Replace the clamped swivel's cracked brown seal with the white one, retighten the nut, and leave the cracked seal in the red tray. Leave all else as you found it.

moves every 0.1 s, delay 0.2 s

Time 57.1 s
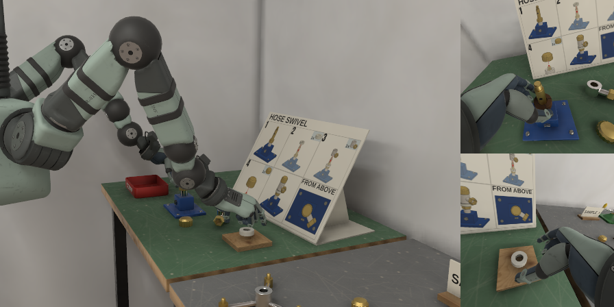C511 R509595523514580558597500477047t513499605i513579605m505537562r492534555e460497472 L466588588542582461432500426022t512485605i512438605m505463562r491466555e385498604

R500507506t500507500i500491500m500500499e508509506 L498499499500499500500t500499500i500501500
R499504503t500502500i500497500m501500500e505506504 Lt501491498i501508498m500500499r500500499
Rt500503500i500496500e503503502 L499499499500499500500t501482496i502514496m500500497r500500497
R499499500i500498500m500500501 Lt502478494i503519494
Rt501508499i501490499m500500499r500500499 Lt502480495m500500497
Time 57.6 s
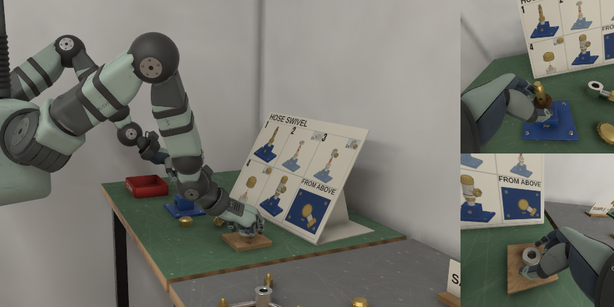C511 R509600527514580558597500476032t513508605i513569605m505537562r492534555e464501475 L466588588543582462434500425020t512484605i512440605m505464562r491466555e385498604

R499499500t500500499i500499500m499500500r500500501 Lt502480495i503520494m500500497r500500498
Rt500502500i500500501 Lr500500498
Rt500498501i500505501m500500501r500500501 Lm500500497r500500498
hold
R498498501 L498499500i503519494m500500497r500499498
